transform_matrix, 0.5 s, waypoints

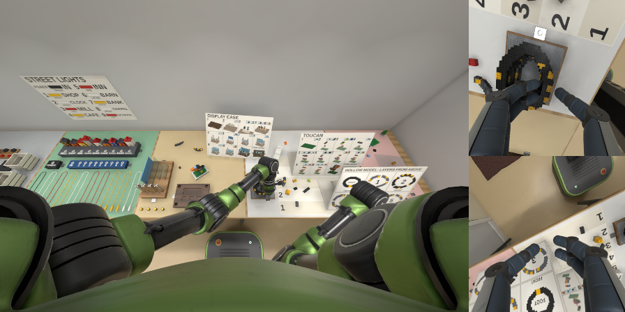R 224 -499 237, 0 0 -100, 38 93 0, 22, tips 0 -20 146, 12 18 146, -12 19 146. L 385 -173 79, 5 0 -100, -99 -16 -5, 24, tips 0 21 146, 12 -20 147, -12 -20 147. Base. Head 0 59. Camera 100 -2 960, 51 0 -86, 0 -100 0
right matrix: -0.926 0.378 0.002 0.224 0.378 0.926 0.004 -0.499 -0.001 0.005 -1.000 0.237; gripper: 0.022; thumb: 0.000 -0.020 0.146; index: 0.012 0.018 0.146; middle: -0.012 0.019 0.146
left matrix: 0.160 -0.986 0.053 0.385 -0.987 -0.161 -0.002 -0.173 0.011 -0.052 -0.999 0.079; gripper: 0.024; thumb: 0.000 0.021 0.146; index: 0.012 -0.020 0.147; middle: -0.012 -0.020 0.147
base: 0.000 0.000 0.000
head: 0.001 1.030

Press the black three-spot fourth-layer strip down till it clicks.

right matrix: -0.926 0.378 0.002 0.224 0.378 0.926 0.004 -0.499 -0.001 0.004 -1.000 0.237; gripper: 0.021; index: 0.012 0.019 0.146
left matrix: 0.160 -0.986 0.053 0.372 -0.987 -0.161 -0.002 -0.175 0.010 -0.052 -0.999 0.078; thumb: 0.000 0.020 0.146; middle: -0.012 -0.019 0.146
